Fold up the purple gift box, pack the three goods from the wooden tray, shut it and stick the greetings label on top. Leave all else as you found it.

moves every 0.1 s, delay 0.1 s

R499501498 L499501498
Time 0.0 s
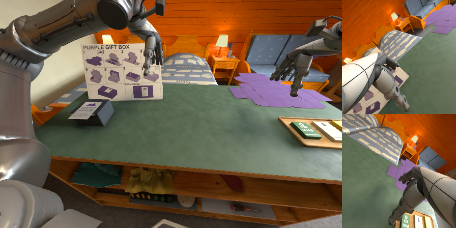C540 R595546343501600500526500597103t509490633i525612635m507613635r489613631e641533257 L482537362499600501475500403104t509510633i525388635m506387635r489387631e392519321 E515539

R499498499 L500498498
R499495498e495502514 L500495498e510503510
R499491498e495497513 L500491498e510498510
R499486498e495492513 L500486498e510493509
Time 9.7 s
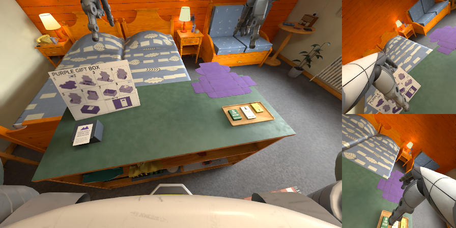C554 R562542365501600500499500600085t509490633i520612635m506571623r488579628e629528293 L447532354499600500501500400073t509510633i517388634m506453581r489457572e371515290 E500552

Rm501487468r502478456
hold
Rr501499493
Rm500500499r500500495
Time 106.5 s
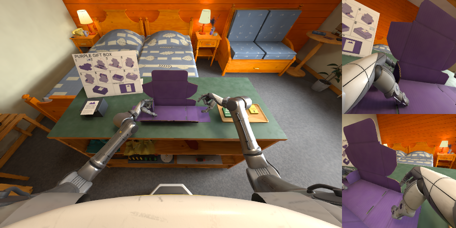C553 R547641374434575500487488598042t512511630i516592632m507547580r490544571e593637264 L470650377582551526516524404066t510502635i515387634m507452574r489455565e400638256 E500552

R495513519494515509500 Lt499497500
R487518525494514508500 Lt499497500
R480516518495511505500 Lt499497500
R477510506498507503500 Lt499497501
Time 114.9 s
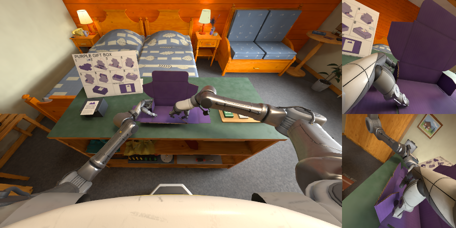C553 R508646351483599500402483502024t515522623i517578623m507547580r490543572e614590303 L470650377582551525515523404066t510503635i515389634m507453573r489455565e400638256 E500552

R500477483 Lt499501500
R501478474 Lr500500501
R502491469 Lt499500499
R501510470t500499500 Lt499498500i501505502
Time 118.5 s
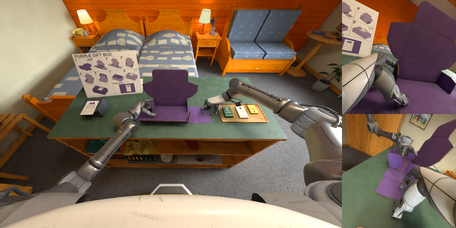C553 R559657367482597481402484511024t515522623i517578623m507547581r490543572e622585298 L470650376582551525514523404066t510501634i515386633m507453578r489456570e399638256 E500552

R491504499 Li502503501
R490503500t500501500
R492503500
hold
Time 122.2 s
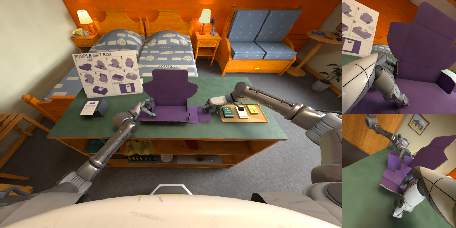C553 R560654367479598498403479512023t515523622i517578623m507547581r490543572e629583291 L470650376582551525515523404066t510501634i515386633m507453579r489456570e399638256 E500552

R491505499501500499500
R492501499502500503500i500501500
R495499499503501507500
R498495499504501512500t500499500
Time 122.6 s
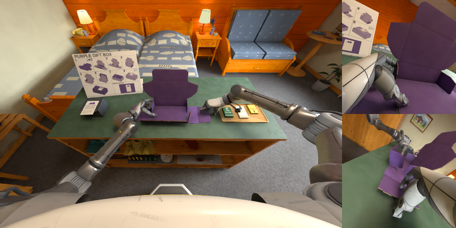C553 R557657367480598499403481511023t515523622i517578623m507547581r490543572e628585291 L470650376582551525515523404066t510501634i515386633m507453579r489456570e399638256 E500552

R499491499504501515500
R499490499503500517500
R499490500503500516500
R495493500502500513500
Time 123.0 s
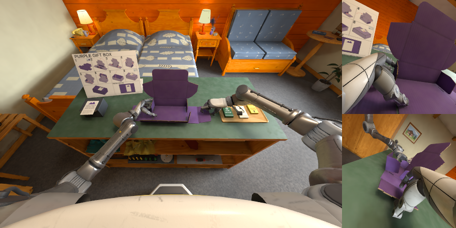C553 R556653367462592504408462511024t515522622i517579623m507547581r490543572e629590286 L470650376582551525515523404066t510501634i515386633m507453579r489456570e399637256 E500552

R492495500501500508500
R487498500
R483499500t500501500
R482498500e490501514
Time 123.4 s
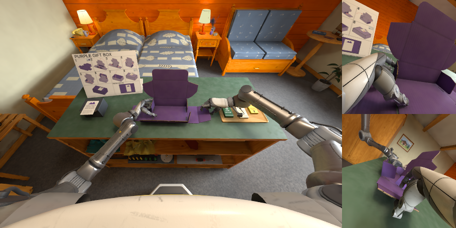C553 R553650367451587506414450510025t515522622i517579623m507547581r490543572e628595285 L470650376582551525515523404066t510501634i515386633m507453579r489456570e399637256 E500552

R483496500e491499513
R486490500e493497512
R488484500e494495512
R486476500e496491512
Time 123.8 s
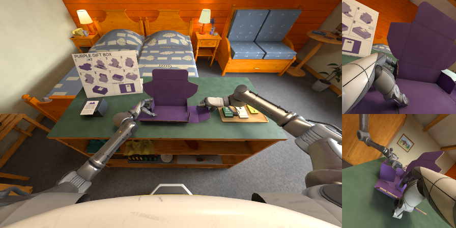C553 R546648367451587506414450510025t515522622i517579623m507547581r490543572e627594287 L470650376582551525515523404066t510502634i515386633m507453579r489456570e399637256 E500552

R482472500e496488514
R476470500500500497500t500502500
R470472501499500492500
R462475501498500489500
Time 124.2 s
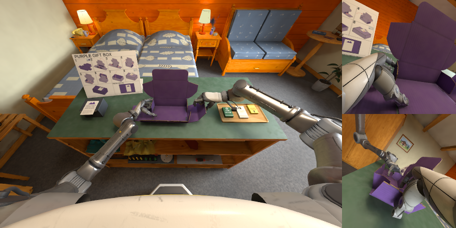C553 R539638367452588506413452510025t515522622i517579623m507547581r490543572e628587289 L470650376582551525515523404066t510502634i515386633m507453579r489456570e399637256 E500552

R457479502498500487500
R453487502499500486500t501505499r500500499
R451495502499500486500t501506499e466479541
R454504501499501488500t501507499
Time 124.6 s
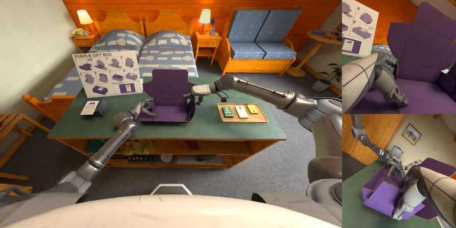C553 R524629368469595503406468511028t514519623i517579623m507547581r489544572e623576302 L470650376582551525515523404066t510501634i515386633m507453579r489456570e399638256 E500552

R463508501499501490500t502508499r499499499
R485498500499501493500t503514499
R507485499499500495500t502513498r500499499
R525472498t501507499r501500500
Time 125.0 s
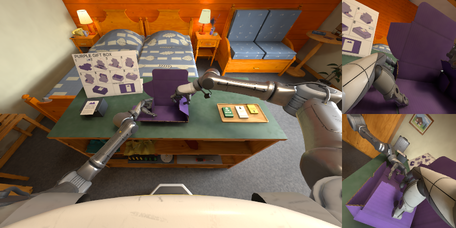C553 R511630368484599502402484511023t515523622i517579623m507547581r489544571e613570313 L470650376582551525515523404066t510502634i515386633m507453579r489456570e399638256 E500552

R529472497
R519481498t500500501r500500501
Rt500497501
R499501500t499494501
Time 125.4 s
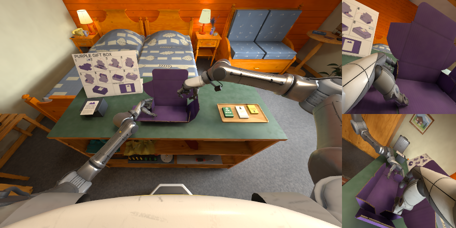C553 R520619368486599502402486511017t516530621i517579623m507547581r490543571e619563309 L470650376582551525515523404066t510501634i515385633m507453579r489456570e399638256 E500552

R499502500t499494500
hold
Rt500498500
hold
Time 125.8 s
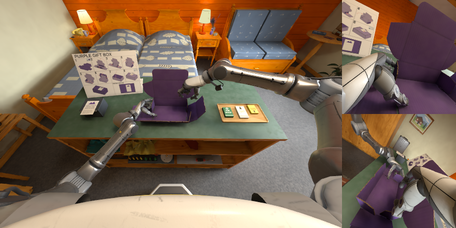C553 R521619368486599502402486511023t515523622i517579623m507547581r489543572e619563309 L470650376582551525515523404066t510501634i515386633m507453579r489456570e399638255 E500552

R500501499
hold
R499501499
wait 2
Re494507504
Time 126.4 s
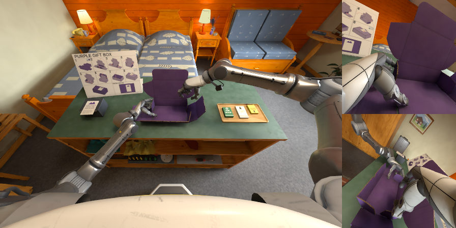C553 R521619368486599501402486511024t515523622i517579623m507547581r489543572e619563309 L470650376582551525515523404066t510501634i515385633m507453579r489456570e399638256 E500552

Re492523502
Re490538499
R499502499e486545498
Re483545498
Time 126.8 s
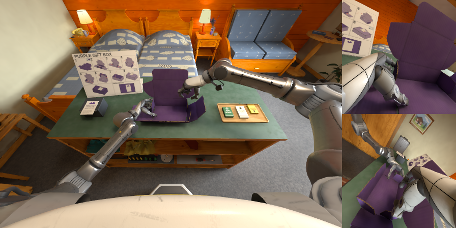C553 R521619368486599501402486511024t515523622i517579623m507547581r489543572e619570307 L470650376582551525515523404066t510501634i515386633m507453579r489456570e399638256 E500552

Re480543499
Re479539499
Re482525502
hold
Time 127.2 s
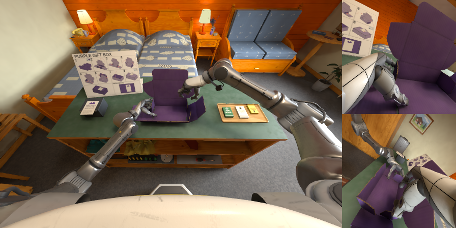C553 R521619368485599501402485511024t515523622i517579623m507547581r489543572e614588304 L470650376582551525515523404066t510501634i515385633m507453579r489456570e399638256 E500552

hold
hold
Ri500500501
Rt499497505i499505506
Rt497487511i498517511
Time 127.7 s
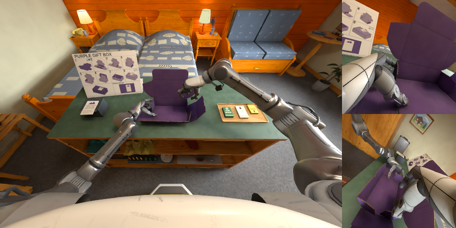C553 R521619368486599501402486511024t515523622i517580624m507547581r489543572e613590304 L470650376582551525515523404066t510501634i515385633m507453579r489456570e399638256 E500552

Rt495475511i499523510
Rt495473505i501523504
Ri501512500
Ri501507499
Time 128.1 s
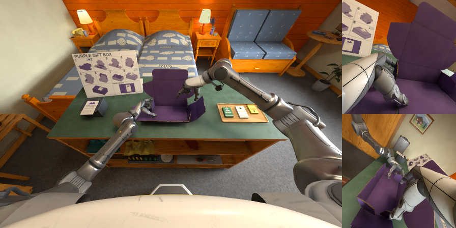C553 R521619368486599501402486511066t509495634i516608635m507547581r489543572e613590304 L470650376582551525515523404066t510501634i515385633m507453579r489456570e399638256 E500552

Rt499497499
hold
hold
Rt502512501i508499501m499499492r499499505
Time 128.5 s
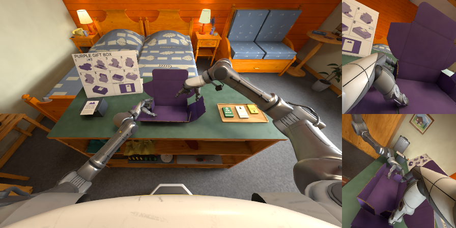C553 R521619368486599501402486511073t509490633i517612634m507547581r489543572e613590304 L470650376582551525515523404066t510501634i515385633m507453579r489456570e399638256 E500552

Rt502513501i508497501r498501508
Rt502514500i507497501m499498493r498502508
Rt502509500i503497501m500497495r499502508
Ri501495501r500503508
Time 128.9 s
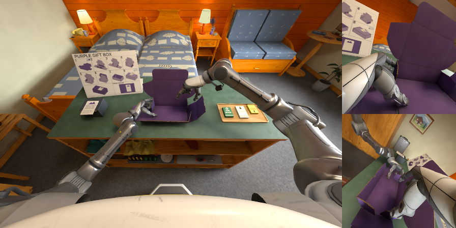C553 R521619368486599501402486511056t511505634i525609635m506546572r487544580e613590304 L470650376582551525515523404066t510501634i515385633m507453579r489456570e399638256 E500552

Ri500496500r500504508
Ri500498500r500504508
Ri500496500r500505508
Ri500495500r500505508
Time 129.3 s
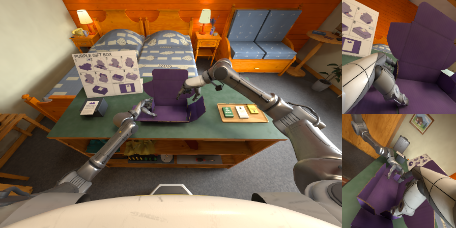C553 R521619368486599501402486511049t512509634i526605636m506544569r487549591e613590304 L470650376582551525515523404066t510501634i515385633m507453579r489456570e399638256 E500552

Ri500495500r501506507
Ri499495500r500507507
Ri499495500r499506507
Ri500495500r500504505
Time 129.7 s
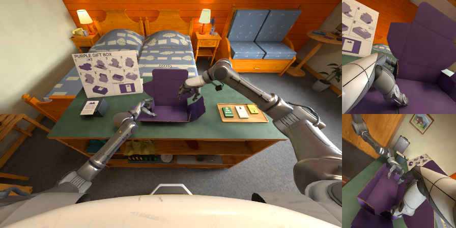C553 R521619368486599501402486511045t512509634i525597636m506544569r488557601e613590304 L470650376582551525515523404066t510501634i515385633m507453579r489456570e399638256 E500552

Ri500496499r500502505
Rr501502504
R499501500r501502504
Rr500502504
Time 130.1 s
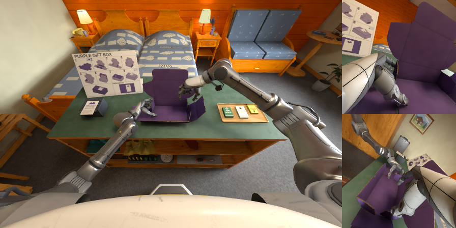C553 R521619368486599501402486511042t512509634i525592635m506544569r488561608e613590304 L470650376582551525515523404066t510501634i515385633m507453579r489456570e399638256 E500552

Rr500501504
Rr500501504
Rr500502504
R503501498500503500500r500502504
R512500495499509500500r500502504 L501511497
R521500491497514501500r500502504
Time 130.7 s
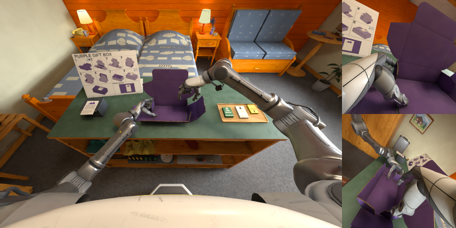C553 R521619368486599502402486513042t512509634i525592635m506544569r488564616e613590303 L470650376582551525515523404066t510501634i515386633m507453579r489456570e399638255 E500552

R527500489496517502500r500503504 L501511497
R530500488496519502500r500503504
R530500488497520502500r501503503
R530501487496519501500r501503503
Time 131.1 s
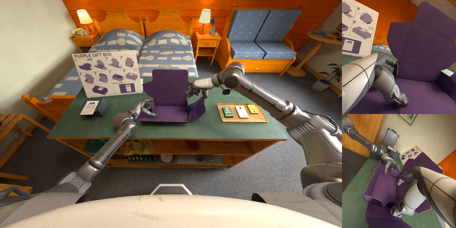C553 R532618364484599501408485536042t512509634i525592635m506544569r488567621e623591293 L470650376582551525515523404065t510500635i515385633m507453579r489456570e399638255 E500552

R530501488496519502500r500503503
R530501488496519502500r500503503
R529502488496519503500r500503503
R526504488496518505500r500504503
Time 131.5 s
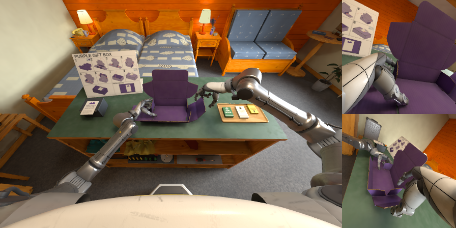C553 R545618359481598500422485561042t512509634i525592635m506544569r489571625e633591280 L470650376582551525515523404065t510500635i515385633m507453579r489456570e399638255 E500552

R523507488496516507500r500504503
R520511487496515510500r500504503
R518513487496515512500r500504503
R516514487497514513500r500503502
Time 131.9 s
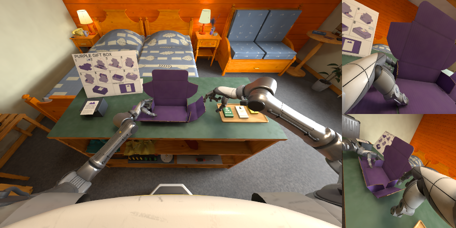C553 R555620354471596500441482579042t512509634i525592635m506544569r489577629e639593265 L470650376582551525515523404065t510500635i515385633m507453579r489456570e399638256 E500552

R516514487497514513500e498520469
R515515487497514514500
R514516487497514514500
R508517489498513514500
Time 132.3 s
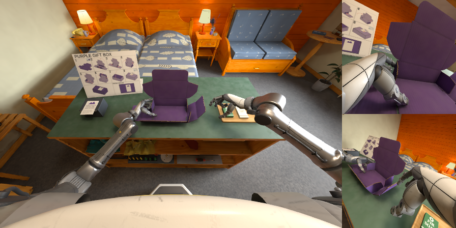C553 R561624349453588504462476590042t512509634i525592635m506544569r489579631e640600248 L470650376582551525515523404065t510500635i515385633m507453579r489456570e399638256 E500552

R500519491500512515500
R493521492502512515500
R490522493503512515500
R489521493503512515500
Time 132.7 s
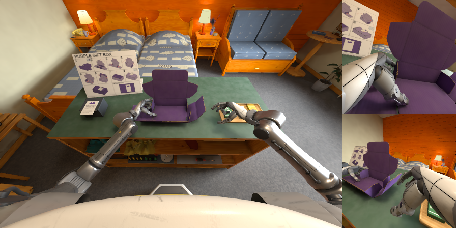C553 R562631346437576513485471595042t512509634i525592635m506544569r489579631e633613233 L470650376582551525515523404065t510500635i515385633m507453579r489456570e398638256 E500552

R488521493503512516500
R480520495504511516500
R467517498504510515500
R458513501504509514500
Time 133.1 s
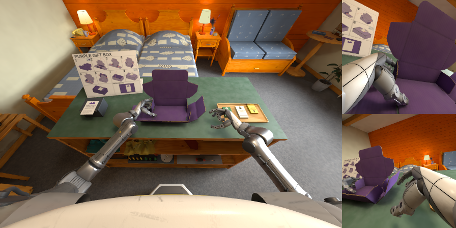C553 R556639344425559528508466594042t512509634i525592635m506544569r489579631e616629220 L470650376582551525515523404065t510500635i515385633m507453579r489456570e399638256 E500552

R455510502504508513500
R459507502503506510500
R467503501502505505500
R474500500500505501500
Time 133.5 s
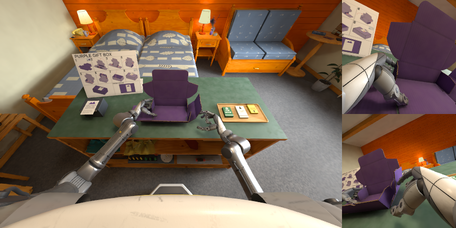C553 R539642345419543540525464590042t512509634i525592635m506544569r489579631e589642215 L470650376582551525515523404065t510500635i515385633m507453579r489456570e399638256 E500552

R478498501i500500501e464510508
R481497505500502500500e478506514
R483497509e484506520
R486497512500499500500i501499500e493505525
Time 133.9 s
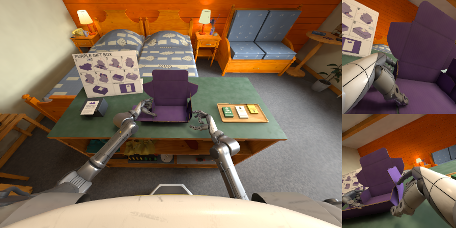C553 R530641346421542544530464588043t512509634i525593636m506544569r489579631e574646215 L470651377582551525515523404065t510500635i515385633m507453579r489456570e399638256 E500552

R488499514500497499500i501499499e508503531
R490499516500496498500e518501535
R491500516499495497500i500500499e517500536
R492500515497495495500t500502500i499501499
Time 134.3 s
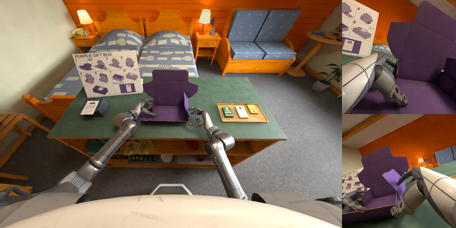C553 R525640352420543541527464589043t512508634i526592635m506544569r489579631e576647223 L470650376582551525515523404065t510500635i515385633m507453579r489456570e399638256 E500552

R493500511495496491500t501503500
R493500507493498487500t501504499i498501501
R493500505492499484500t501505499i498499502
R493501503491501483500t501505499i499495502
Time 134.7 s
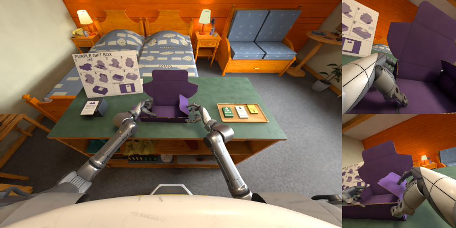C553 R523639356423554534518467593043t512509634i525593634m506544569r489579631e578647232 L470650376582551525515523404065t510500635i515385633m507453579r489456570e399638256 E500552

R493502503490502483500e493499533
R493503503490502483500e503496538
R493504502491501483500e508494541
R493504502491501482500t500499502i501501499e504494542
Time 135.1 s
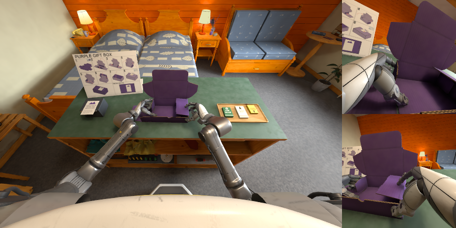C553 R522640357439574529514474596041t512510633i524591636m506544569r489579631e576647242 L470651377582551525515523404065t510500635i515385633m507453579r489456570e399638256 E500552

R494505502490501482500t499498502i501504498
R494505502489500482500i501506498
R494506502489500483500
R496505502491500486500i497501500
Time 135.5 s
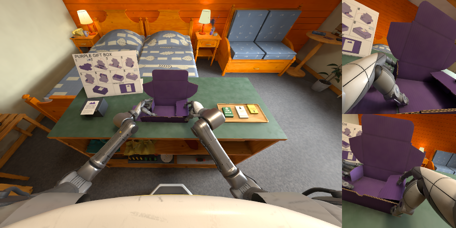C553 R521641358460590520510483598044t512508635i526595634m506544569r488579631e576645255 L470650376582551525515523404065t510500635i515385633m507453579r489456570e399638256 E500552

Rt500501499i495496501r501500500
Ri494494502
Ri494494502r502501500
Ri495493502r502502500
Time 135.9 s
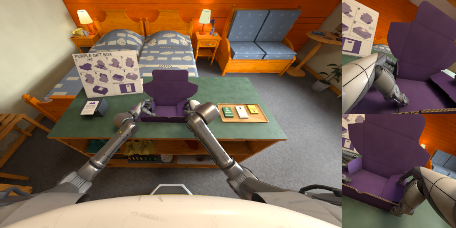C553 R521641358471595514509488599044t512509634i525595635m506544569r488579631e575643262 L470650376582551525515523404065t510500635i515385633m507453579r489456570e400638256 E500552

Ri497490501
Ri499490499r502503501
Rt500501500i500496499
Ri502500499r502504501
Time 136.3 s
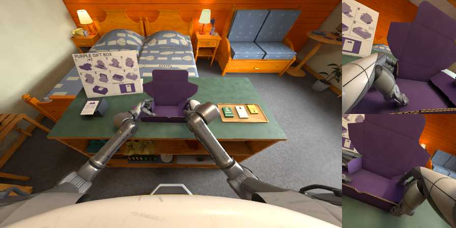C553 R521641358471595513508489599042t512509634i523592637m506544569r489579631e575643262 L470650376582551525515523404065t510500635i515385633m507453579r489456570e399638256 E500552

R498506500497498495500i502503498r501504501
R497510503494495488500i502504498r500504501
R497513504493495487500i500504498r498503501
R498515503495498491500i498502500r497500501
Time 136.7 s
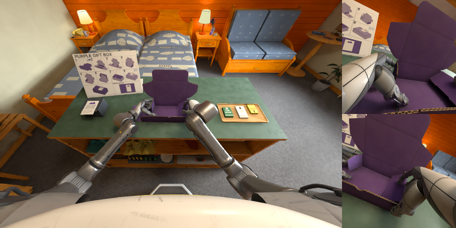C553 R521642359478597510505491599042t512509634i527593634m506544569r490581632e575642266 L470650376582551525515524404065t510500635i515385633m507453579r489456570e399638256 E500552

R499514500498500495500i495498502r498498500
R500513499499500497500i493494502r499495499
R501512499499500495500t501502500i494494502r501497499
R501513499498501491500t501503500i496492501r502499499
